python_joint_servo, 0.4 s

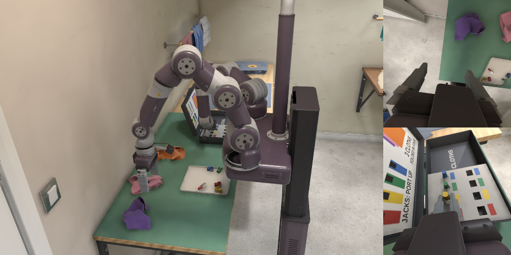R joints 36 72 14 99 50 -52 4, 327 -548 79, 2 -76 -65, -100 -3 1, 15. L joints 14 20 14 116 0 30 -14, 391 267 291, 0 0 -100, 0 -100 0, 94. Torso joints 898. Base. Camera -45 1204 1040, 24 -85 -47, -97 -24 -6
right.servo_j([0.628, 1.253, 0.239, 1.735, 0.864, -0.913, 0.077])
right.gripper.move(0.015)
left.servo_j([0.236, 0.355, 0.239, 2.022, 0.001, 0.526, -0.237])
left.gripper.move(0.094)
torso.move(0.898)
base.move(0.000, 0.000, 0.000)

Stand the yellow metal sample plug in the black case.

right.servo_j([0.634, 1.262, 0.247, 1.728, 0.839, -0.918, 0.106])
right.gripper.move(0.009)
